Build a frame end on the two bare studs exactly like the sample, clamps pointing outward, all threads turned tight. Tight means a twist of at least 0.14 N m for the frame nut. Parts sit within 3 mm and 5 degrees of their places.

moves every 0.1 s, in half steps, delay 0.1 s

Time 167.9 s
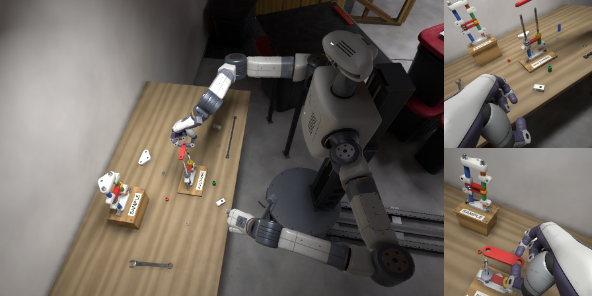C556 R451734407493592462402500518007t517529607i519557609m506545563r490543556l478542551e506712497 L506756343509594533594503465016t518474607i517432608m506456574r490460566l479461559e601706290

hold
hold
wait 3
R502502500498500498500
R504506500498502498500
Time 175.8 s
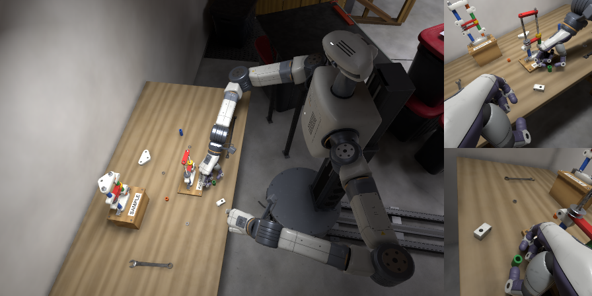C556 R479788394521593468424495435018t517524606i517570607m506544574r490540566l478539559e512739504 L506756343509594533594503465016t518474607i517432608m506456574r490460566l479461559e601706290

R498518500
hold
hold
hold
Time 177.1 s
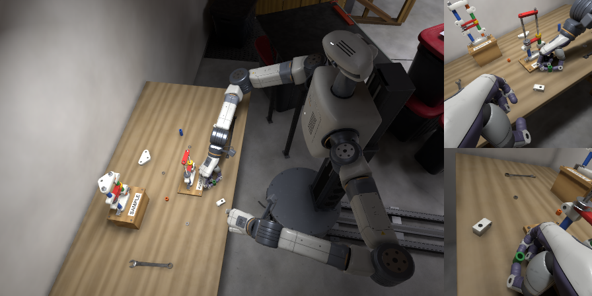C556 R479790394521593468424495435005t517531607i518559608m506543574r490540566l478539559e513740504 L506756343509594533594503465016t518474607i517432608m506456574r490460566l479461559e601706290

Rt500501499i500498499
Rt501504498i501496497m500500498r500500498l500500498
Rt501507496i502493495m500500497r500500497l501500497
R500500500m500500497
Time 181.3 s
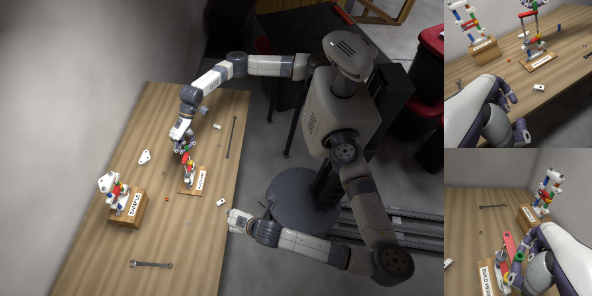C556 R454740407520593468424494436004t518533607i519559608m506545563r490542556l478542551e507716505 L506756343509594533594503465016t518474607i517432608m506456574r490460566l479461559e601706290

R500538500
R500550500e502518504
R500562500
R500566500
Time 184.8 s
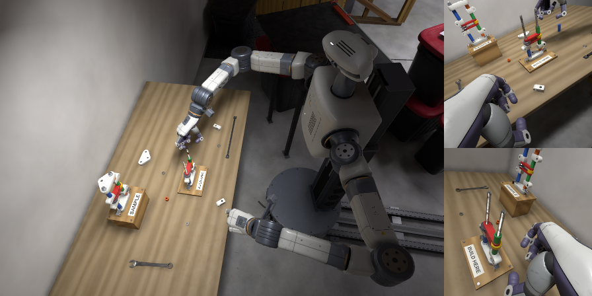C556 R457756427510594467410494457030t516516607i516578608m506543574r490540566l479539560e516721528 L506756343509594534594503465016t518474607i517432608m506456574r490460566l479461559e601706290

R539520577504540500500
R539520575504538500500
R541520577504540500500
R541520577504540500500
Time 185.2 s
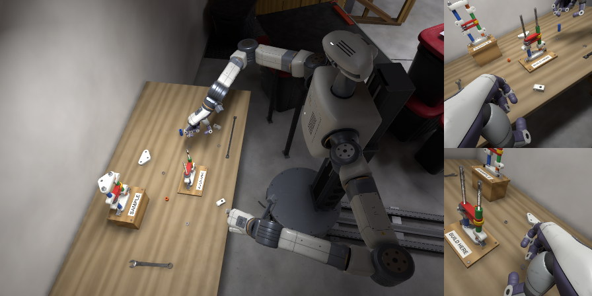C556 R464760440501594467402494480030t516516607i516578608m506543574r490540566l479539560e522723537 L506756343509594534594503465016t518474607i517432608m506456574r490460566l479461559e601706290

R541520575504540500500
R541522575504540498500e539500541
R541520575504538498500
R539522575504538498500
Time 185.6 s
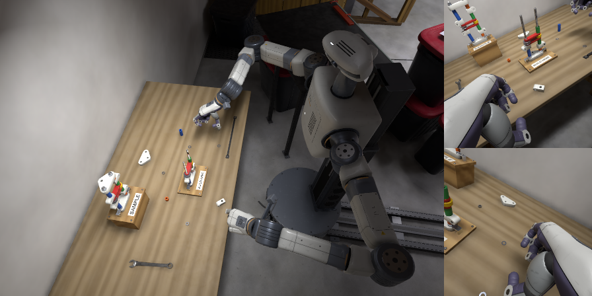C556 R473764458491595471401494511030t516516607i516578608m506543574r490540566l479539560e533724549 L506756343509594534594503465016t518474607i517432608m506456574r490460566l479461559e601706290

R541524575504540498500
R537530571504538498500
R533534561504534498500
R525542546504528498500
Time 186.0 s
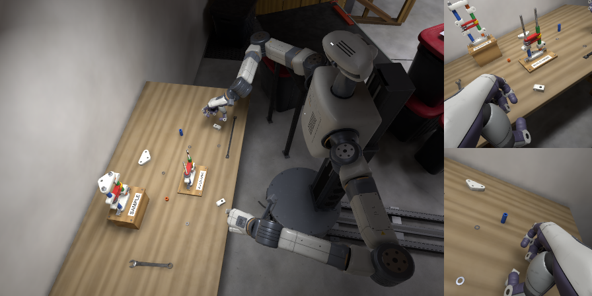C556 R480769473485596476407494537030t516516607i516578608m506543574r490540566l479539560e541726555 L506756343509594534594503465016t518474607i517432608m506456574r490460566l479461559e601706290

R514544528504520498500
R506536512502510498500e500506498
R500524502e498504496
R498510498e498502498
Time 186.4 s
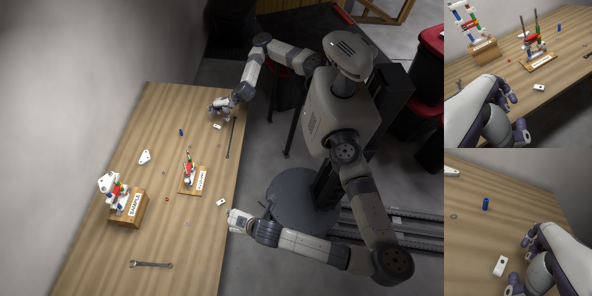C556 R483777478483596480412495548030t516516607i516578608m506543574r490540566l479539560e542728555 L506756343509594533594503465016t518474607i517432608m506456574r490460566l479461559e601706290

hold
R500500500500500500500
hold
R500500500
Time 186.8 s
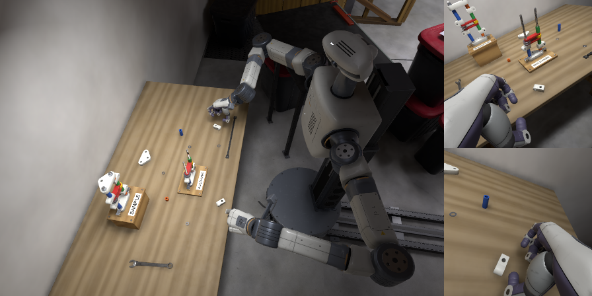C556 R483778478483596480412495548030t516516607i516578608m506543574r490540566l479539560e542728555 L506756343509594533594503465016t518474607i517432608m506456574r490460566l479461559e601706290

R498506496
R496514490
R494528484
R490540480500502500500
R490548482
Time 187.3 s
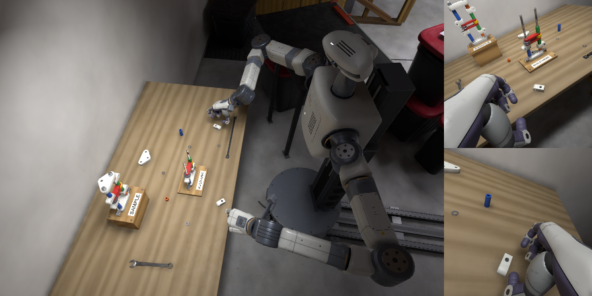C556 R482782476483596480412495548030t516516607i516578608m506543574r490540566l479539560e539732552 L506756343509594533594503465016t518474607i517432608m506456574r490460566l479461559e601706290

R494546488
R498536494
R498522498
R498510500
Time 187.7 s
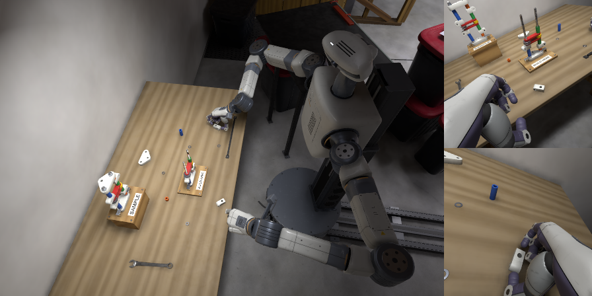C556 R481790474483596480413495548030t516516607i516578608m506543574r490540566l479539560e539736550 L506756343509594533594503465016t518474607i517432608m506456574r490460566l479461559e601706290

R500504500
hold
hold
hold
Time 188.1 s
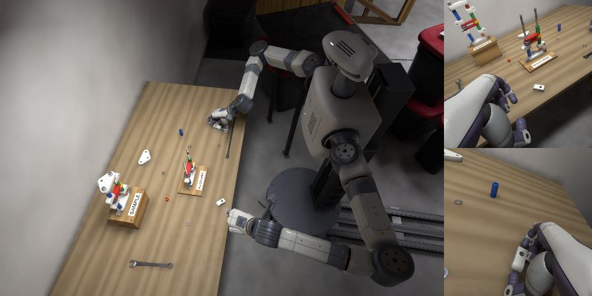C556 R481791474483596480413495548030t516516607i516578608m506543574r490540566l479539560e539736550 L506756343509594533594503465016t518474607i517432608m506456574r490460566l479461559e601706290

Rt500505500i500495500
hold
Ri500495500
Rt501503500i501495500
Ri501495500
Rt500499499i500499499
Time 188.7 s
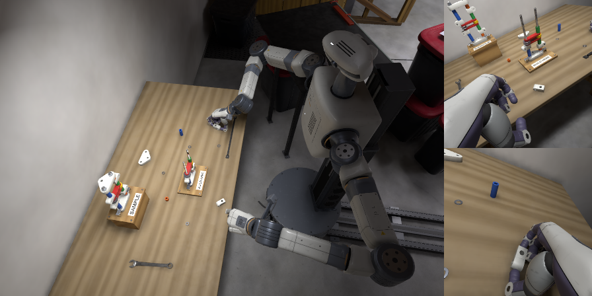C556 R481791474483596480413495548022t516521607i517573608m506543574r490540566l479539560e539736550 L506756343509594533594503465016t518474607i517432608m506456574r490460566l479461559e601706290

Rt499502498i500497498m500500498r500500498l500501498
Rt500506498i501494497m500500497r500500497l500500497
R500494500t500507498m500500497l501500497
R500484500t501508498i501492498m500500497r500500497l501500497
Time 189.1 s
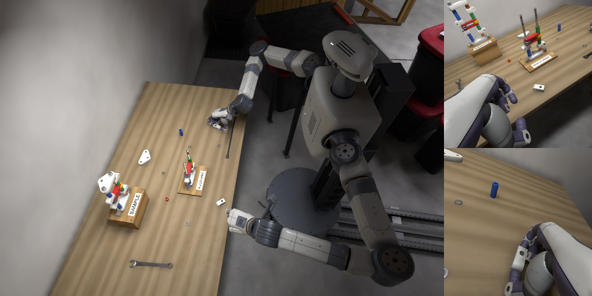C556 R481791474483596480413495548021t516521606i517571607m506543572r490540564l479539558e539736550 L506756343509594533594503465016t518474607i517432608m506456574r490460566l479461559e601706290

R494472496500496500500m500500497r500500497e494482502
R484464488500488500500m500500497l500500498e490476502
R468468475500478500500t500507499m500500497r500500497l500500498e484478494
R447484459500468500500m500500497l500500498e476488484
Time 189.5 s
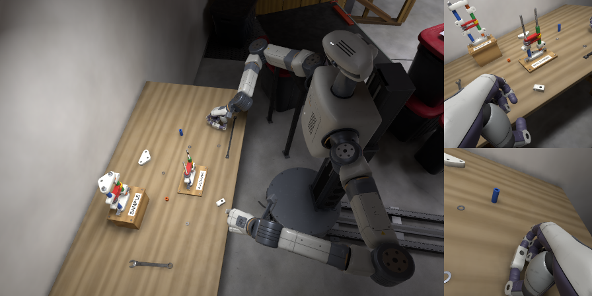C556 R479785472484596479410495544020t517522606i517571607m506543568r491540561l479539555e537732550 L506756343509594533594503465016t518474607i517432608m506456574r490460566l479461559e601706290

R433496447500460500500e468492473
R425502441500458500500m500500497r499501497l500501498e463494467
R417498439500458500500e457492459
R413492439500460500500e455490455
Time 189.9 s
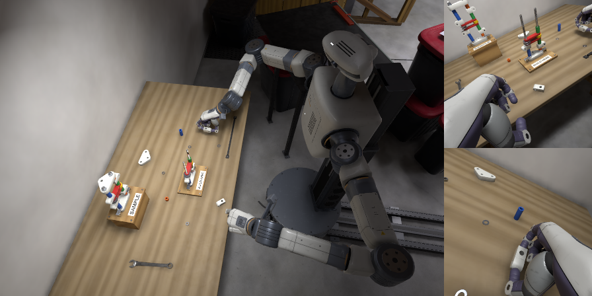C556 R465784461491597476402495518020t517522607i517571607m506543565r490541558l479540552e529730543 L506756343509594533594503465016t518474607i517432608m506456574r490460566l479461559e601706290

R409488444498460500500m500501499r500501499l500501499e453486449
R409486448498460502500e455484447
R415490457500460502500e459480449
R423494463500458500500m500501499r500501499l500501500
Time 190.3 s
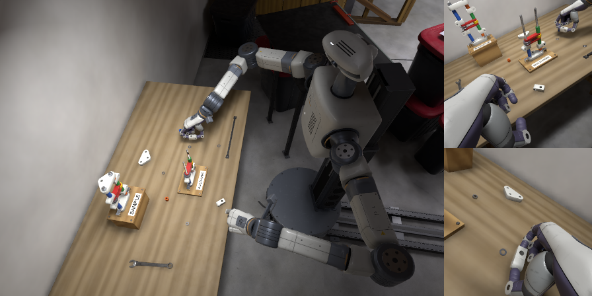C556 R448782450498596474401495490020t517522607i517571607m506544563r490542557l478541551e520727532 L506756343509594533594503465016t518474607i517432608m506456574r490460566l479461559e601706290

R429498471500460500500
R434504475500460502500
R440510481500462502500
R448520485500464502500
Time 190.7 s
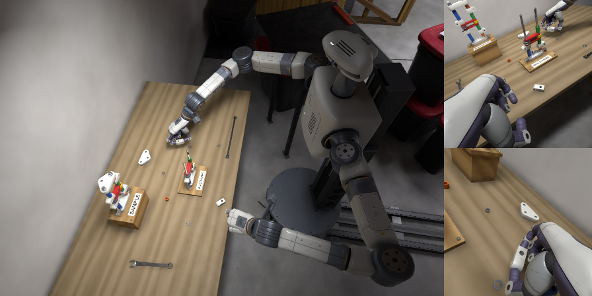C556 R434782444505597475407495463021t517522607i517571607m506545562r490542556l478542551e514727520 L506756343509594533594503465016t518474607i517432608m506456574r490460566l479461559e601706290

R462530489498470500500
R476542492498480502500
R488540496500490502500
R496528498
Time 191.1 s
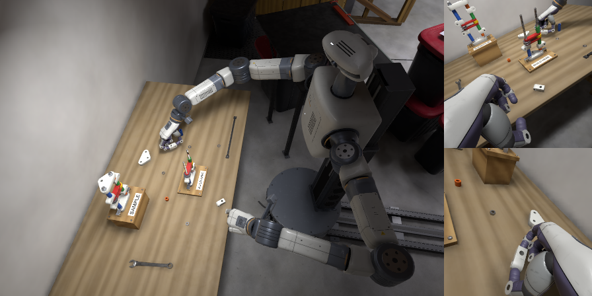C556 R427788442510596475415495447021t517522607i517571607m506545562r490542556l478542551e512733510 L506756343509594533594503465016t518474607i517432608m506456574r490460566l479461559e601706290

hold
R500504502
hold
hold
